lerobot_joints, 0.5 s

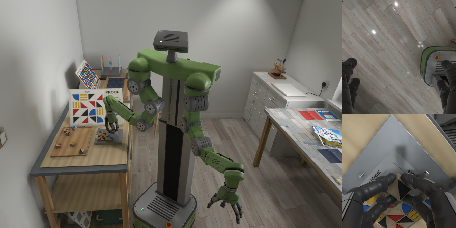R joints 87 -44 59 96 123 144 -48, 94 -453 61, 0 0 -100, 10 99 0, 5, tips 19 -11 146, 18 10 146, -18 11 146, -18 -10 146. L joints 52 -12 76 49 118 150 157, 346 533 140, 0 0 -100, 0 -100 0, 126, tips 18 74 147, 18 -74 147, -18 -74 147, -18 74 147. Torso joints 724. Base. Camera 1140 673 1094, -74 -44 -50, -53 84 5
{"right_j1.pos": 87.1, "right_j2.pos": -44.5, "right_j3.pos": 59.0, "right_j4.pos": 96.3, "right_j5.pos": 122.8, "right_j6.pos": 144.4, "right_j7.pos": -48.4, "right_grip.pos": 4, "right_thumb_x.pos": 18.8, "right_thumb_y.pos": -11.1, "right_thumb_z.pos": 146.0, "right_index_x.pos": 18.4, "right_index_y.pos": 10.0, "right_index_z.pos": 146.0, "right_middle_x.pos": -18.4, "right_middle_y.pos": 10.6, "right_middle_z.pos": 145.5, "right_ring_x.pos": -18.4, "right_ring_y.pos": -9.8, "right_ring_z.pos": 145.8, "left_j1.pos": 51.5, "left_j2.pos": -11.7, "left_j3.pos": 75.8, "left_j4.pos": 49.2, "left_j5.pos": 118.5, "left_j6.pos": 149.6, "left_j7.pos": 157.0, "left_grip.pos": 100, "left_thumb_x.pos": 18.4, "left_thumb_y.pos": 74.0, "left_thumb_z.pos": 146.6, "left_index_x.pos": 18.4, "left_index_y.pos": -74.1, "left_index_z.pos": 146.5, "left_middle_x.pos": -18.4, "left_middle_y.pos": -74.1, "left_middle_z.pos": 146.5, "left_ring_x.pos": -18.4, "left_ring_y.pos": 74.1, "left_ring_z.pos": 146.5, "t1.pos": 724.4, "forward.pos": 0.0, "left.pos": 0.0, "turn_left.pos": 0.0}

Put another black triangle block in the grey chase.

{"right_j1.pos": 87.2, "right_j2.pos": -42.2, "right_j3.pos": 53.6, "right_j4.pos": 97.1, "right_j5.pos": 126.5, "right_j6.pos": 139.5, "right_j7.pos": -44.8, "right_grip.pos": 6, "right_thumb_x.pos": 18.7, "right_thumb_y.pos": -12.2, "right_thumb_z.pos": 146.0, "right_index_x.pos": 18.4, "right_index_y.pos": 11.1, "right_index_z.pos": 146.1, "right_middle_x.pos": -18.4, "right_middle_y.pos": 11.7, "right_middle_z.pos": 145.6, "right_ring_x.pos": -18.4, "right_ring_y.pos": -10.9, "right_ring_z.pos": 145.8, "left_j1.pos": 51.5, "left_j2.pos": -11.7, "left_j3.pos": 75.8, "left_j4.pos": 49.2, "left_j5.pos": 118.5, "left_j6.pos": 149.6, "left_j7.pos": 157.0, "left_grip.pos": 100, "left_thumb_x.pos": 18.4, "left_thumb_y.pos": 74.0, "left_thumb_z.pos": 146.6, "left_index_x.pos": 18.4, "left_index_y.pos": -74.1, "left_index_z.pos": 146.5, "left_middle_x.pos": -18.4, "left_middle_y.pos": -74.1, "left_middle_z.pos": 146.5, "left_ring_x.pos": -18.4, "left_ring_y.pos": 74.1, "left_ring_z.pos": 146.5, "t1.pos": 724.4, "forward.pos": -0.1, "left.pos": 0.0, "turn_left.pos": 0.0}
